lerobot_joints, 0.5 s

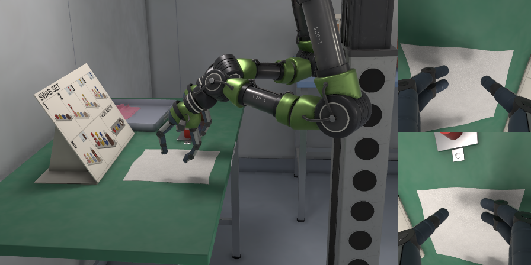R joints -37 -25 124 -39 -58 -132, 387 -94 76, 27 -1 -96, -96 4 -27, 48, tips 0 -33 146, 12 32 146, -12 32 147. L joints -31 -25 125 -30 -51 -143, 396 102 77, 28 -2 -96, 96 -4 28, 48, tips 0 33 145, 12 -32 147, -12 -32 147. Torso joints 666. Base. Camera 144 1398 595, 13 -93 -33, -99 -13 -4
{"right_j1.pos": -36.9, "right_j2.pos": -24.6, "right_j3.pos": 124.3, "right_j4.pos": -38.6, "right_j5.pos": -57.7, "right_j6.pos": -132.2, "right_grip.pos": 38, "right_thumb_x.pos": 0.0, "right_thumb_y.pos": -33.2, "right_thumb_z.pos": 145.5, "right_index_x.pos": 11.5, "right_index_y.pos": 31.7, "right_index_z.pos": 146.4, "right_middle_x.pos": -11.5, "right_middle_y.pos": 32.1, "right_middle_z.pos": 146.6, "left_j1.pos": -30.9, "left_j2.pos": -25.4, "left_j3.pos": 124.8, "left_j4.pos": -30.2, "left_j5.pos": -50.9, "left_j6.pos": -143.0, "left_grip.pos": 38, "left_thumb_x.pos": 0.0, "left_thumb_y.pos": 33.3, "left_thumb_z.pos": 145.4, "left_index_x.pos": 11.5, "left_index_y.pos": -32.0, "left_index_z.pos": 146.9, "left_middle_x.pos": -11.5, "left_middle_y.pos": -32.0, "left_middle_z.pos": 146.6, "t1.pos": 665.9, "forward.pos": 0.0, "left.pos": 0.0, "turn_left.pos": 0.0}

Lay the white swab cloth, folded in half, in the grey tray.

{"right_j1.pos": -37.0, "right_j2.pos": -22.8, "right_j3.pos": 115.5, "right_j4.pos": -41.8, "right_j5.pos": -52.3, "right_j6.pos": -126.6, "right_grip.pos": 38, "right_thumb_x.pos": 0.0, "right_thumb_y.pos": -32.9, "right_thumb_z.pos": 145.2, "right_index_x.pos": 11.5, "right_index_y.pos": 32.0, "right_index_z.pos": 146.5, "right_middle_x.pos": -11.5, "right_middle_y.pos": 32.3, "right_middle_z.pos": 146.6, "left_j1.pos": -28.3, "left_j2.pos": -24.6, "left_j3.pos": 116.7, "left_j4.pos": -31.8, "left_j5.pos": -43.1, "left_j6.pos": -140.9, "left_grip.pos": 38, "left_thumb_x.pos": 0.0, "left_thumb_y.pos": 32.9, "left_thumb_z.pos": 145.9, "left_index_x.pos": 11.5, "left_index_y.pos": -32.0, "left_index_z.pos": 146.9, "left_middle_x.pos": -11.5, "left_middle_y.pos": -31.3, "left_middle_z.pos": 146.6, "t1.pos": 665.9, "forward.pos": 0.0, "left.pos": -0.1, "turn_left.pos": 0.0}
